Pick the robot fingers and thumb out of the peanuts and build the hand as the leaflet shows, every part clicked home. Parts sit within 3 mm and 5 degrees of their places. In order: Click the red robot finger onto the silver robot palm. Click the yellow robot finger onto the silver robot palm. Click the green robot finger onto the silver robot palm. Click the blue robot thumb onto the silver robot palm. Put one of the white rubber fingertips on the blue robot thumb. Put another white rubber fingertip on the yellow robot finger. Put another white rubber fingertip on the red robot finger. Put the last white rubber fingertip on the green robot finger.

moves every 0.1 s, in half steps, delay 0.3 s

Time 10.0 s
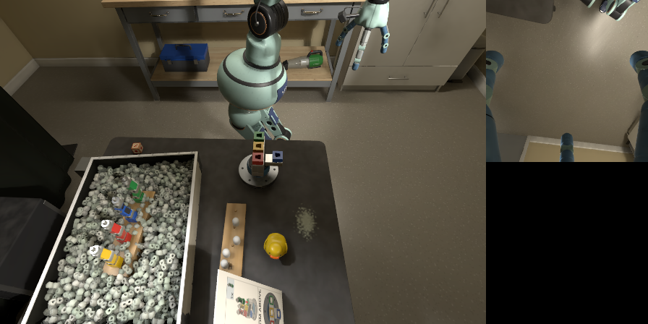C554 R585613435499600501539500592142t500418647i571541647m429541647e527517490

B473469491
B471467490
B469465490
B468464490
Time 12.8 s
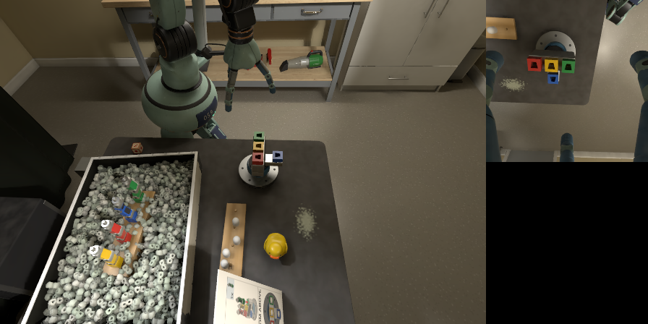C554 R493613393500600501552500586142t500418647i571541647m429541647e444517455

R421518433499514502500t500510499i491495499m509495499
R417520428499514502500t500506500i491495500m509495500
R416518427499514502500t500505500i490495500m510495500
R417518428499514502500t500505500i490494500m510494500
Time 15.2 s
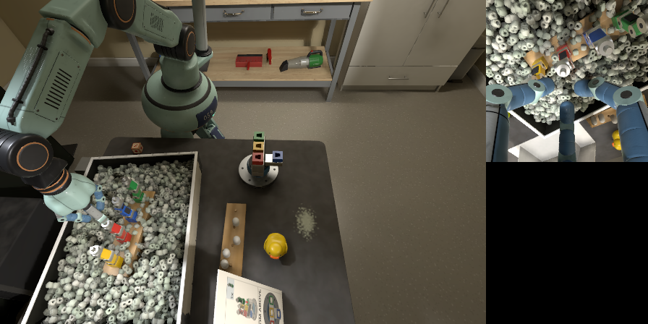C554 R399642311501600501590499543029t500474645i518510645m482510645e422551389

hold
R500504500
R499526502497504501500
R495550504497506501500
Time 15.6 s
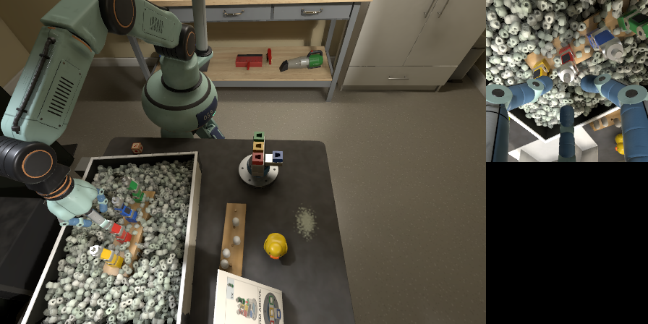C554 R398645311500600500590500544037t500473646i523513647m477513646e422553388

R496556502
R499546502
R500524500
hold
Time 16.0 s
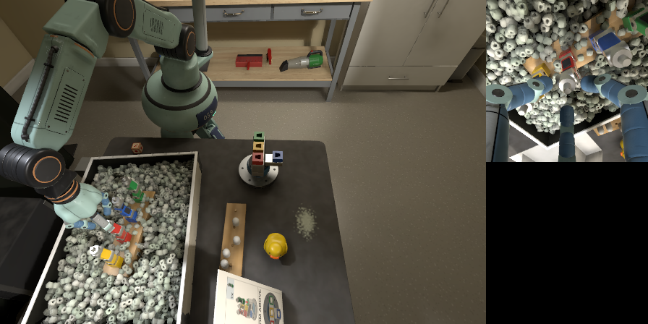C554 R398652311500600499591500541037t500473646i523513647m477513646e422554388

R500500500
hold
Rt500505500i494497500m504497500
Rt500511500i489494500m510494500
Rt500511500
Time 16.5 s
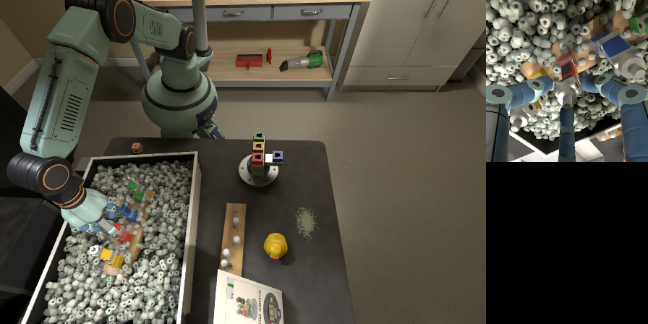C554 R398657311500600499591500541037t500473646i523513647m477513646e421556386

Rt500503499i495497498m504498499
Rt500505497i492495495m507496496
Rt500508495i488493492m511493493
Ri490494494
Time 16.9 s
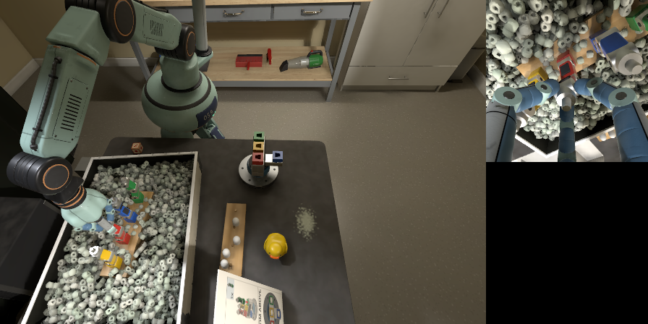C554 R398656311500600499591501541021t500482647i516509648m484509647e421556386

R500492500m510494495
R500482500t500506498i494497497m507496497
R500472500
R500466500m507496496
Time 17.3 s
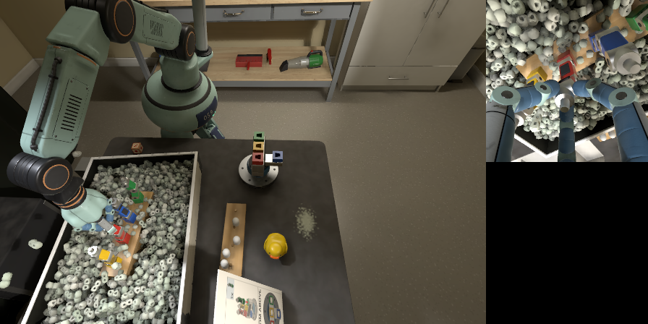C554 R398657311500600499591500541019t500482646i514508646m485508646e421556386

R500454500t500506497i493496496m508495495
R500450500t500507497i491495496m509494495
R499468502t500508496i490494495m511493494
R500488500t500509496i490494494
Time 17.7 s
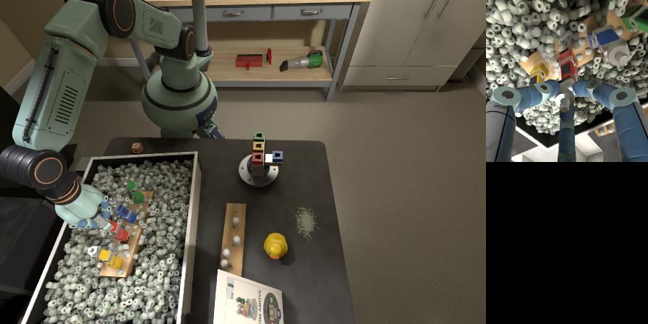C554 R398650311500600499591500541019t500482646i514508646m485509646e422554387

hold
Ri490494495
hold
hold
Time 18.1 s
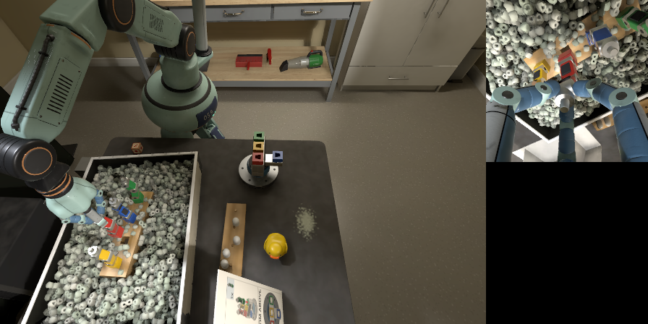C554 R398645311500600499591501541018t500482646i514508645m484509646e422551389

hold
hold
hold
R510482506500516500500
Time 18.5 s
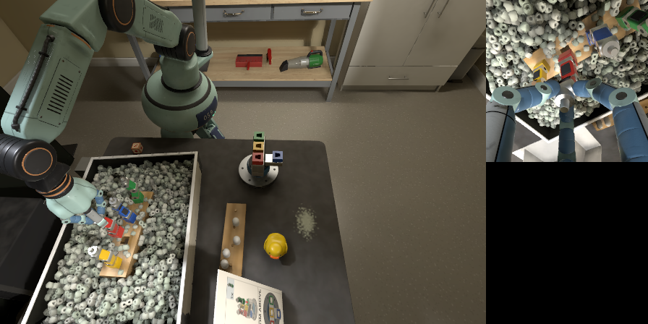C554 R398645311500600499591500541018t500482646i514508646m484509646e422552389

R523464512500532500500
R534464516502536501500
R540472520503536499500
R542478519501538498500
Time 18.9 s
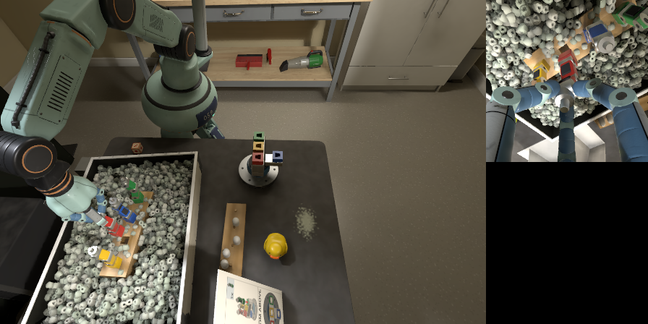C554 R400641312500600499595501530018t500482646i514508646m484509646e424549391

R543482522500538500500
R545482523500538500500
R546482521501536498500
R546484521503536499500i491494495m511492494
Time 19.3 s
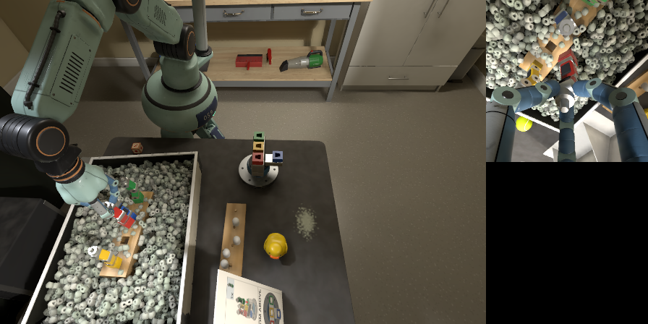C554 R408636316500600500600500505018t500482646i514508646m484509646e427545395

R546486521503538499500
R546486521500538500500
R547486522500536500500
R547486522503536499500
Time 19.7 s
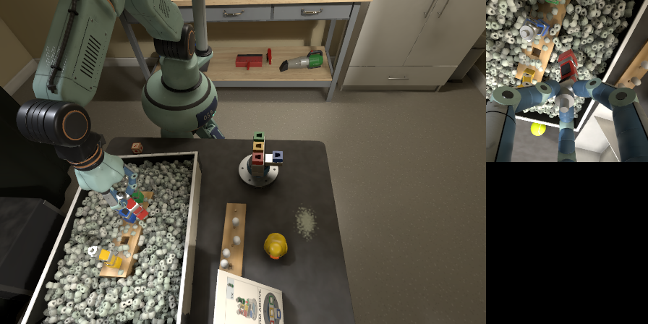C554 R418633321499600501597501477018t500482646i514508646m484508646e433540400

R546488521503538499500
R546488521500538500500
R547488522500538500500
R547488522500538500500
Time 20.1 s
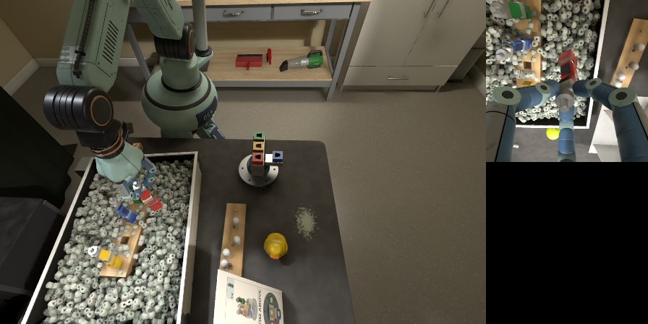C554 R428630326499600502587502451018t500482646i514508646m484508646e438536404

R546488521500536500500
R546488521503536499500
R547488522503538499500
R547490522500538500500
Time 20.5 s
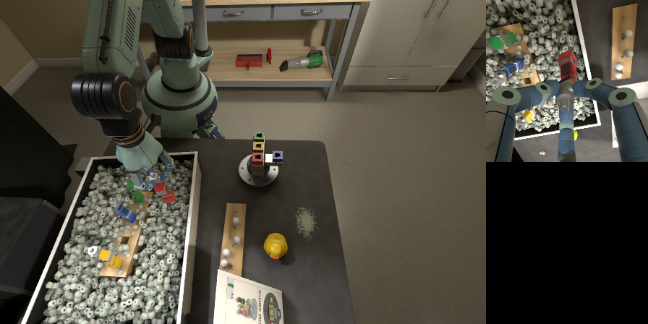C554 R438628330499600502569502428018t500482646i514508646m484508646e442533409

R546490521500536500500
R545490523500536500500i492493496
R546490521502538501500
R546488521502538501500
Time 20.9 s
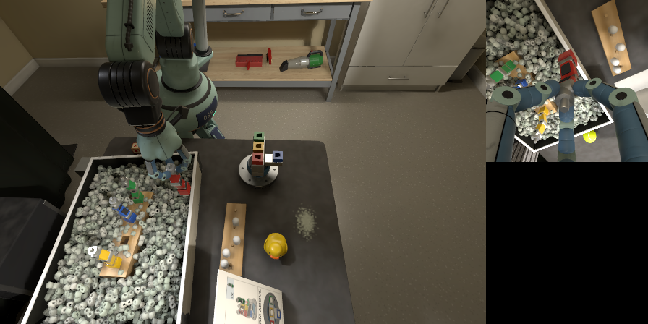C554 R448626335499600502546503411018t500482646i514508646m484508646e446531414

R547490522500538500500
R546490524500538500500
R547490522500538500500
R547490522502536501500
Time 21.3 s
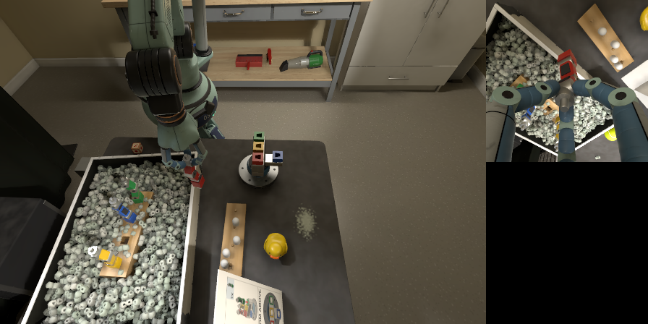C554 R459623340498600503519504402018t500482646i514508646m484508646e449529418

R546490521502536501500
R546490521500538500500
R546490524500538500500
R546492524500536500500
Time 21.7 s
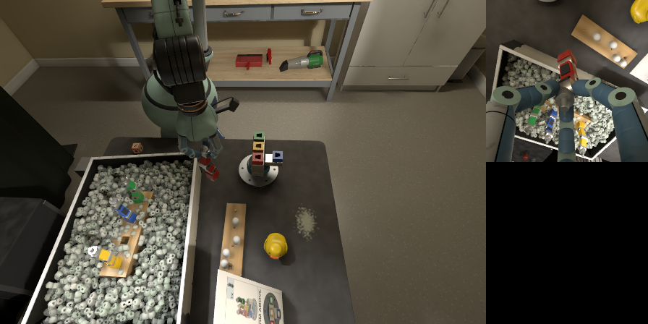C554 R469621345498600504491504401018t500482646i514507646m484508646e452528421

R547492522502536501500
R547492522502538501500
R546492524500538500500
R546492524500536500500
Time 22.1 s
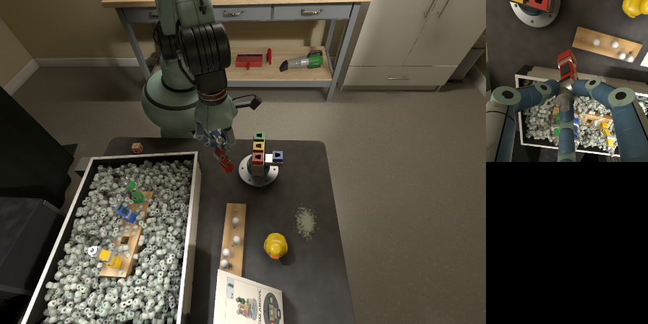C554 R479620350498600504463503407018t500482646i514507646m484508646e454527424

R546494524501538503500
R546494524501538503500t499510495i492494495m511491493
R546496524500538500500
R545496525500536500500
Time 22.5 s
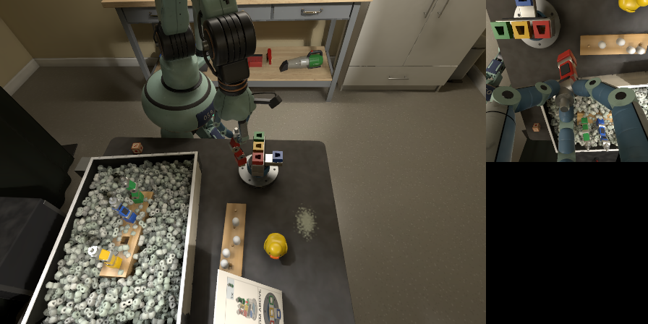C554 R489618355498600505438503422018t500482646i514507646m485508646e456527427

R545500525501536503500
R543506526501536503500
R538514526502532501500
R521524523500520500500
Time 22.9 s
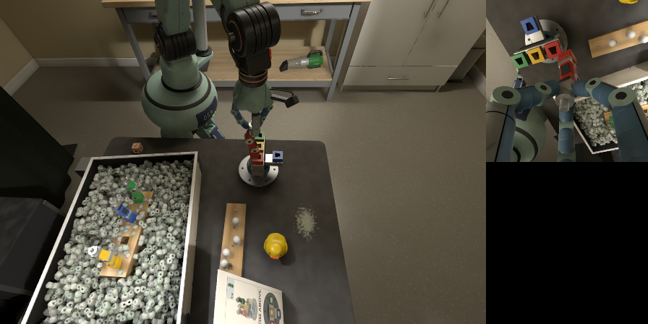C554 R500617361498600505418501442018t500482645i514508646m484508646e459527428

R503528514i493495496
R498518508
R499506502
R500500500
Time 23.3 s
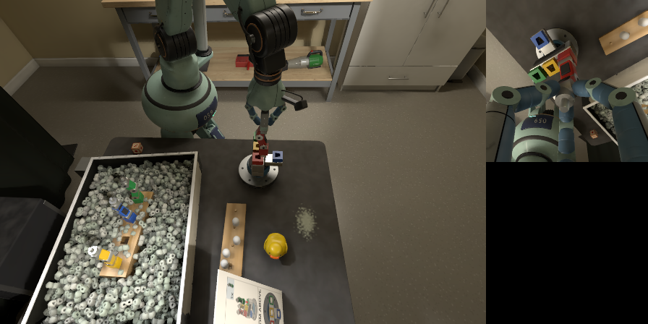C554 R506622366497600506409500459018t500482645i514508646m484508646e462527429

hold
hold
hold
hold
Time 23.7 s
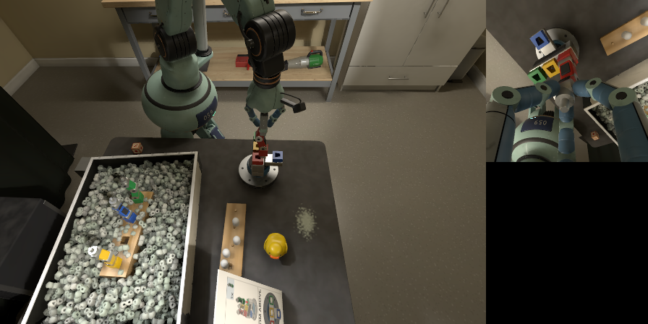C554 R506623366498600506409500459018t500482645i514508646m484508646e462527429

hold
hold
hold
R499500502
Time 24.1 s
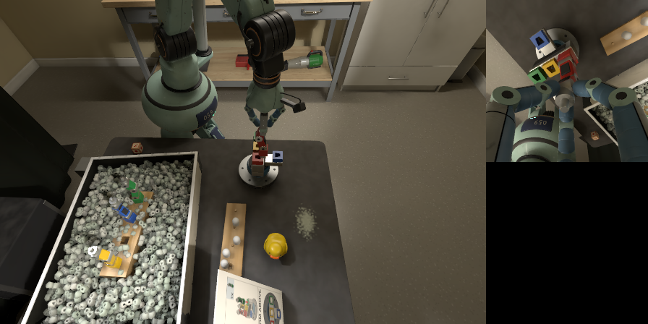C554 R506623366498600506409500459018t500482645i514508646m484508646e462527429

R491498506502498501500
R484494511501496503500
R487498511
R494506506
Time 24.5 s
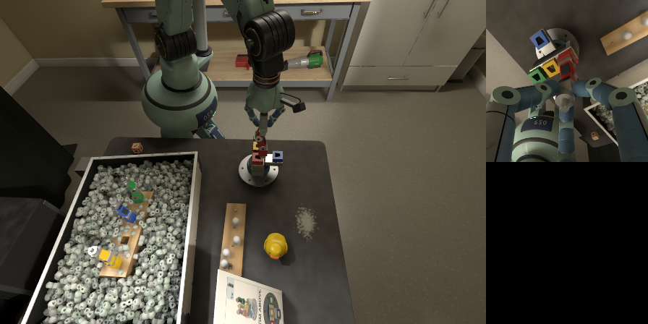C554 R505623367498600506409500459018t500482645i514508646m484508646e462527429

R499506502
R500502500
hold
hold
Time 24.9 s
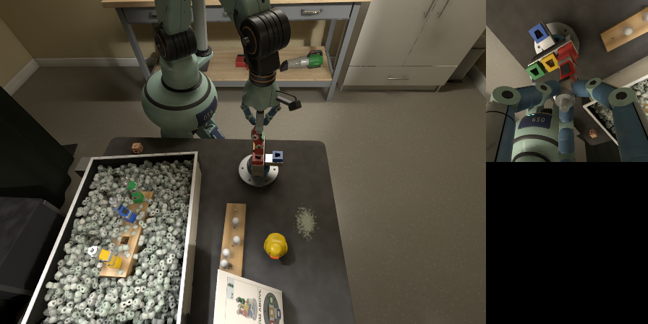C554 R503624368496600506410499457018t500482645i514508646m484508646e461526431

hold
hold
hold
Rt499510495i494495497m512491492
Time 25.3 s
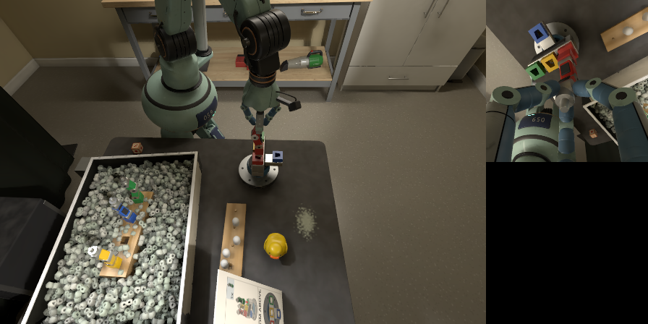C554 R503624368496600506410499457018t500482645i514508646m484508646e461526430

R499502502
R497506501
R497508501
R496510502
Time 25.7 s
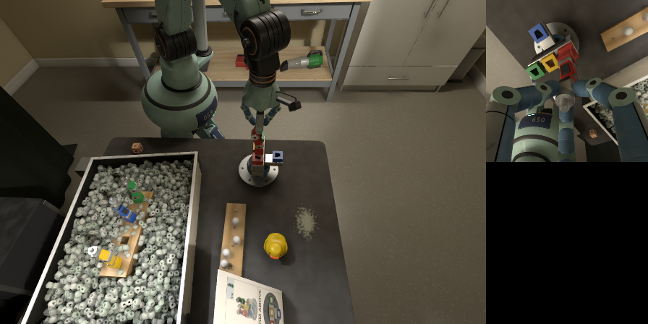C554 R503624368496600506410499457018t500482645i514508646m485508645e461526430

R496510502
R496508502
R499508502
R500508500
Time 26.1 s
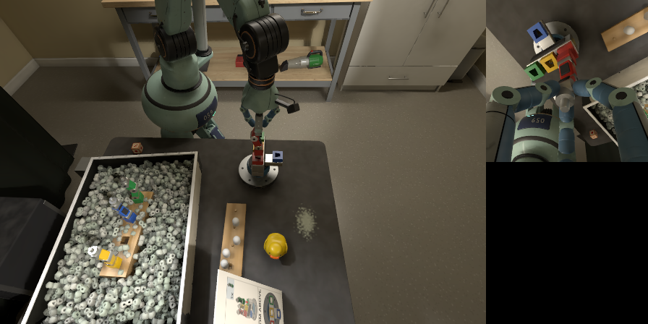C554 R502626369496600506410499457018t500483645i514508646m485508645e461526430

R500508500
hold
hold
R500500500
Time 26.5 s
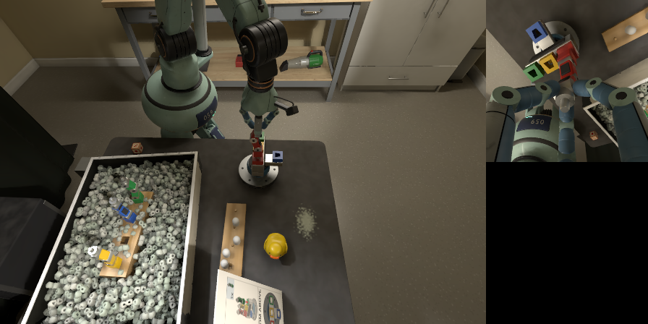C554 R502628369496600506410499457018t500483645i514508646m485508645e461527430

Rt499512494i490493495m515488490
R500506500t499519489i480488487m523483483
R500512500t499522487i477486484m526482479
R500514500t499522487
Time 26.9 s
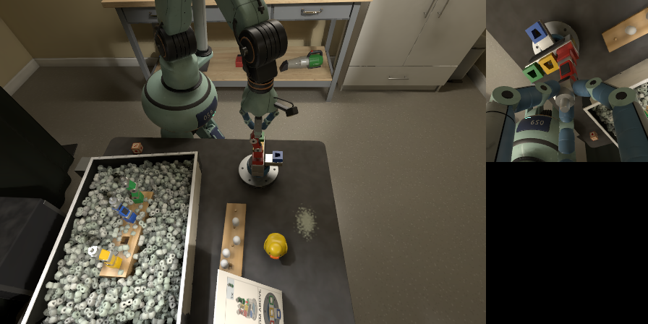C554 R502628369496600506410499457018t500483645i514508646m485508645e461527430

R500514500t499522488i478485485m527482479
R500514500t499522488
R500516500
R500522500t499521488i479485485m527483479
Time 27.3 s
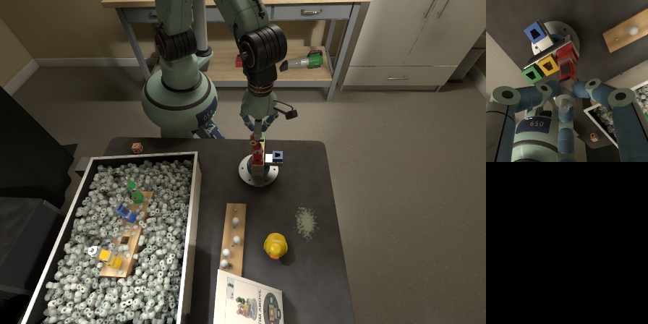C554 R502631369496600506410499457017t500483645i513508645m484508645e462527429

R501526498i475485481m528486481
R500526500
hold
hold
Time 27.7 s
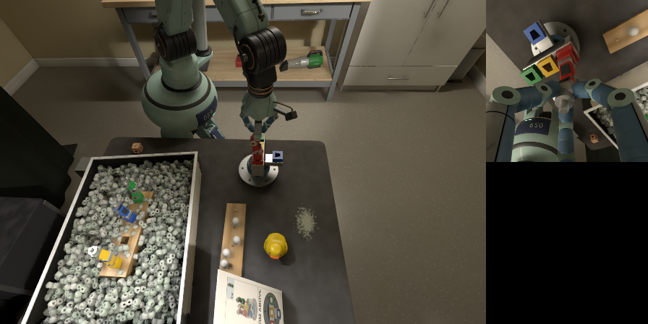C554 R502632369497600506410499457017t500483645i512508645m484508645e462528428

R500512500
R500502500
R500496500
R499492502
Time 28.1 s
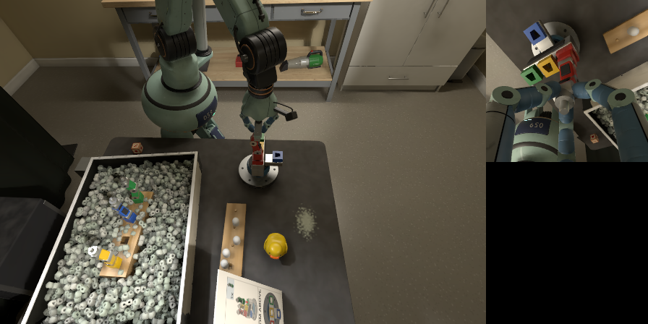C554 R502632369496600507410500457017t500484644i512508645m484508645e462528428

hold
hold
hold
hold
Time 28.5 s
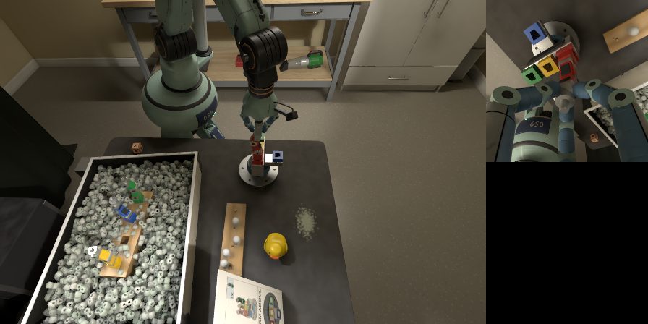C554 R502631369496600506410499457017t500484645i512508645m484508645e462528429

hold
hold
hold
hold
